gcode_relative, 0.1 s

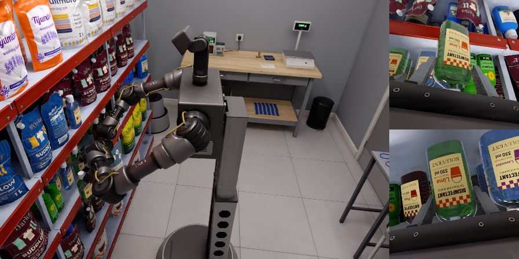R 707 -93 104, 83 -8 -55, 9 100 0, 71. L 590 101 121, 56 2 -83, 12 99 10, 72. Base. Camera 79 1101 1154, -1 -83 -56, -100 -1 4

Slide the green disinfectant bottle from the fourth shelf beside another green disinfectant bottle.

T1 G91 G1 X7.1 Y-0.6 Z-2.8 A0.0 B0.0 C0.0 S61.1
T2 G91 G1 X0.0 Y0.0 Z0.0 A0.0 B0.0 C0.0 S64.1
